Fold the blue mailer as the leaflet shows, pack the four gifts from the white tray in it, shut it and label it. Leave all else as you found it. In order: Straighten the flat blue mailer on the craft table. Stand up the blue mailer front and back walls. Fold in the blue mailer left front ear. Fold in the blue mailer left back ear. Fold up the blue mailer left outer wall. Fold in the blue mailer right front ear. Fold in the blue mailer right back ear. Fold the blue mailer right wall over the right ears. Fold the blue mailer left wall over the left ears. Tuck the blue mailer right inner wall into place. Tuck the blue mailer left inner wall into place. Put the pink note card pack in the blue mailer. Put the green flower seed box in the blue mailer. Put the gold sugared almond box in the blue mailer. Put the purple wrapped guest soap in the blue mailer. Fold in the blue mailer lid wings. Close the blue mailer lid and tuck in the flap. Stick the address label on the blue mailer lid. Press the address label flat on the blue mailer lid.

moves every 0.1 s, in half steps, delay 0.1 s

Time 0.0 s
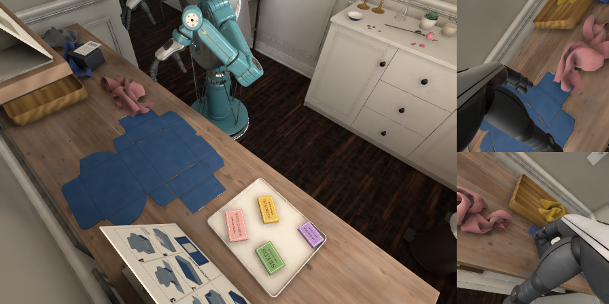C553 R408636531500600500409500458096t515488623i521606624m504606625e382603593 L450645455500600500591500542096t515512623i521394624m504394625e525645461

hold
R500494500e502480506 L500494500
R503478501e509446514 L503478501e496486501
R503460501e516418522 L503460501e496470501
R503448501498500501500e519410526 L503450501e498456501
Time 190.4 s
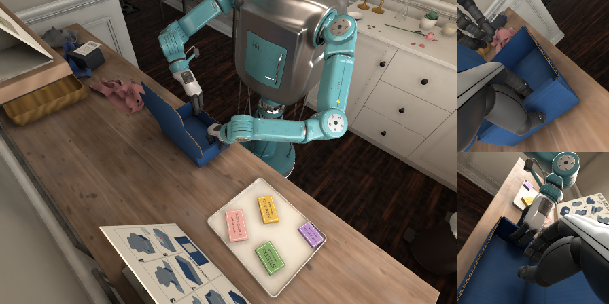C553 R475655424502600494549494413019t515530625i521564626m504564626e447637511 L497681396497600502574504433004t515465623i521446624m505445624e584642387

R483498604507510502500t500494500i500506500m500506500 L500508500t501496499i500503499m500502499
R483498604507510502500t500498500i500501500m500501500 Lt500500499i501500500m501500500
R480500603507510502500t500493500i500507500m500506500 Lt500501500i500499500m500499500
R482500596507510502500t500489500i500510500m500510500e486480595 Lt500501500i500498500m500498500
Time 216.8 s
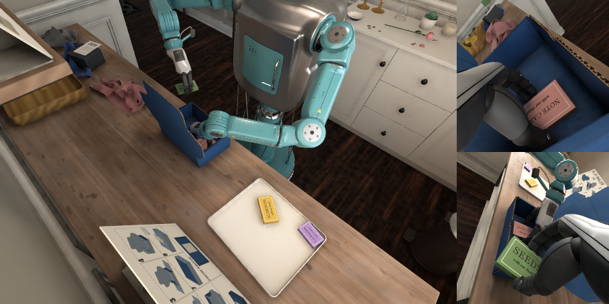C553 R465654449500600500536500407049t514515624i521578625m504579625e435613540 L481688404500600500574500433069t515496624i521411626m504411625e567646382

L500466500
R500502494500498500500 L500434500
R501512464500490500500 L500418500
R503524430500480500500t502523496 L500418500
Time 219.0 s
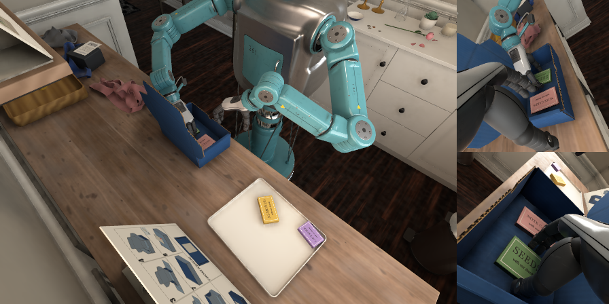C553 R466688420500600500561500421059t516509625i521583626m503583625e441631508 L510654400500600500591500458079t515500624i522406626m504406626e594633370

Rt500497500i500504500m501504500
Rm500504500
hold
R500494500
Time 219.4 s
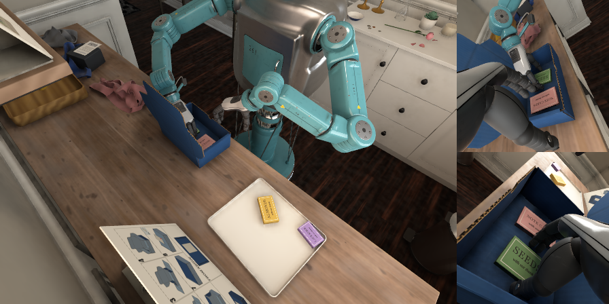C553 R466688420500600500561500421066t515507625i521587626m504587625e441631508 L510654400500600500591500458079t515500624i522406626m504406626e594633370

R500466500
R500434500
R500418500
R500418500
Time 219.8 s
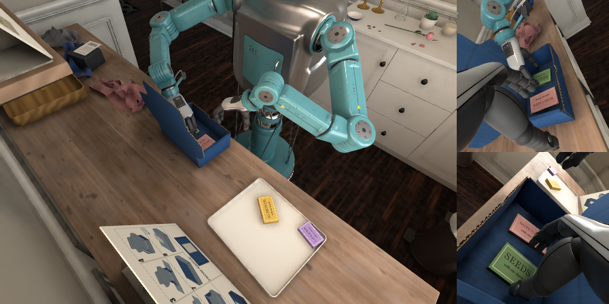C553 R466677420500600500561500421066t516506625i521587626m504588625e439626508 L510654400500600500591500458079t515500624i522406626m504406626e594633370

R500418500
R500422506500502500500t500497500i500503500m500502500e487456504
R498440534500510500500e482464537
R498462566500520500500t500497500i500503500m500503500
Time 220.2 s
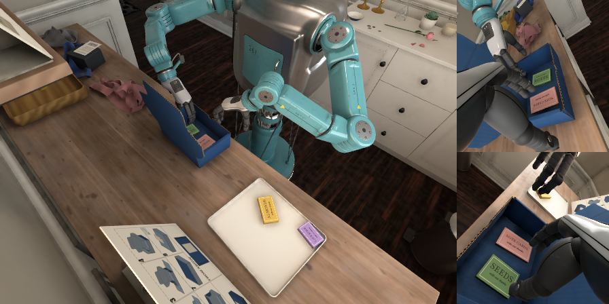C553 R466661423500600500559500419070t515504625i521589626m504589625e436618511 L510654400500600500591500458079t515500624i522406626m504406626e594633370

R499476582500526500500t500497500i500503500m500503500
R500478586500526500500t500496500i500503500m500504500
R500478584502526499500i500503500
R498478578502524499500m500502500
